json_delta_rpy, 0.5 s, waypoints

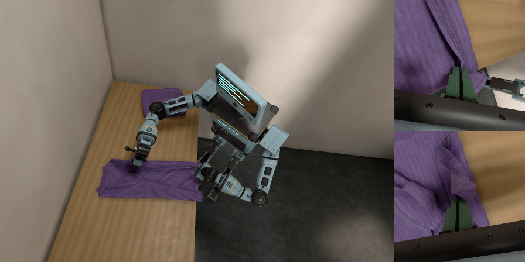R 602 -350 91, 6 -30 -95, -82 -56 12, 2. L 331 -47 23, -20 -62 -76, -94 -10 33, 3. Base. Camera 1033 242 1436, -54 -28 -80, -63 76 16

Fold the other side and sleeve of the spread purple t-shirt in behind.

{"right": {"position": {"x": 45.2, "y": 41.0, "z": -10.9}, "rotation": {"roll": -7.4, "pitch": 6.4, "yaw": 10.5}, "grip": 0.00}, "left": {"position": {"x": -0.1, "y": 0.2, "z": -0.4}, "rotation": {"roll": 0.0, "pitch": 0.0, "yaw": -0.1}, "grip": 0.00}}
